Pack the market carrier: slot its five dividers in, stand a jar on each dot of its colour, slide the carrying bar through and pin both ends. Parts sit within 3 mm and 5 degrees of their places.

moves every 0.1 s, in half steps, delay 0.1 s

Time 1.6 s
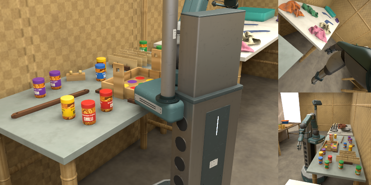C522 R629579694500600500556500583096t515488623i521606624m504606625e567509596

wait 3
Re502494501
hold
R500502500e501488503
Re502484504
Re502480504
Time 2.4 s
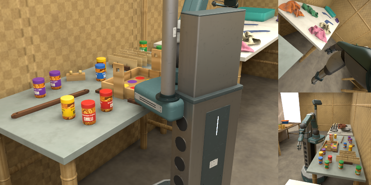C522 R629579694500600500556500583096t515488623i521606624m504606625e567507597

Re502482504
Re504480505
Re504478505
Re503474506
Re505472507
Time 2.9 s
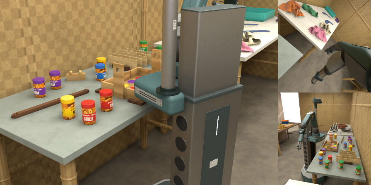C522 R629579694500600500556500583096t515488623i521606624m504606625e568501598

Re505472507
Re507470508
Re507470511
Re507468511
Re507468511
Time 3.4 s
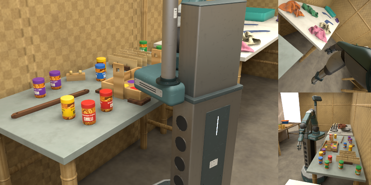C522 R629579694500600500556500583096t515488623i521606624m504606625e570493601

Re509468512
R500502500e509468512
Re509468512
Re508470514
Re509470512
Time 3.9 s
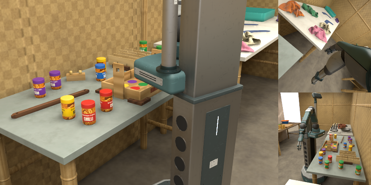C522 R629580694500600500556500583096t515488623i521606624m504606625e572485604

Re508470514
Re510470515
Re510470515
Re510472515
Re510474515
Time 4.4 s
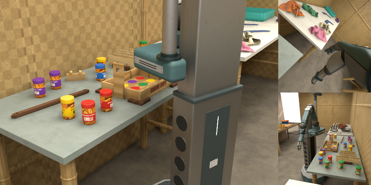C522 R629579694500600500556500583096t515488623i521606624m504606625e575477608

Re510474515
Re510474515
Re510476515
Re510476515
Re512476516
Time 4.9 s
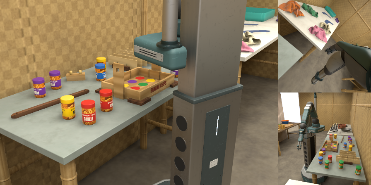C522 R629580694500600500556500583096t515488623i521606624m504606625e578471612

Re512476516
Re512478516
Re510478515
Re510480515
R500498500e510480515
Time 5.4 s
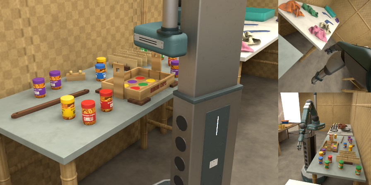C522 R629580694500600500556500583096t515488623i521606624m504606625e581465617

Re510480515
Re509484512
Re507488511
Re507490508
Re505490507
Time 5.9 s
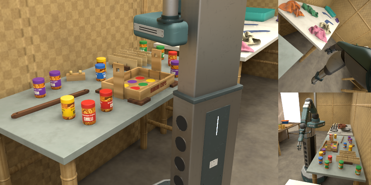C522 R629579694500600500556500583096t515488623i521606624m504606625e583461620

Re505490507
hold
R500498500e502494504
Re502494504
hold
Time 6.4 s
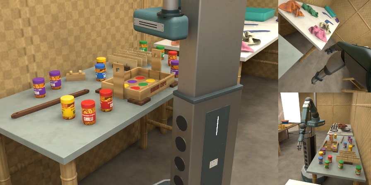C522 R629579694500600500556500583096t515488623i521606624m504606625e584459622

hold
hold
hold
B500500501
B500500507
B501500517
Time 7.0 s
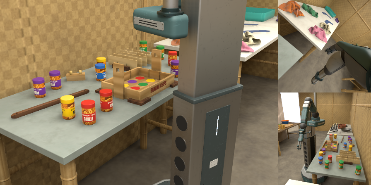C522 R628579695500600500555500583096t515488623i521606624m504606625e583459622

B502500529
R497498501 B503500539
B503500548
R497500501 B504500557
B504500564
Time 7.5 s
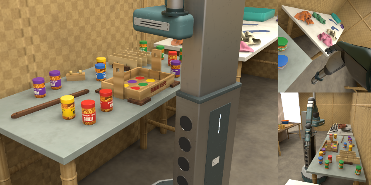C522 R604579706500600500542500591096t515488623i521606624m504606625e571459627

B505500570
B505500575
B506500579
B506500581
R497498500 B506500582
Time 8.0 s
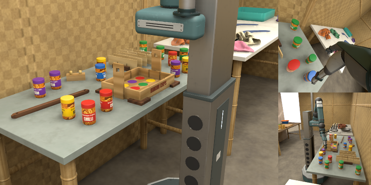C522 R557579716500600500515500599096t515488623i521606624m504606625e548459631

B505500581
B505500578
R502500499 B505500574
B505500569
B504500562
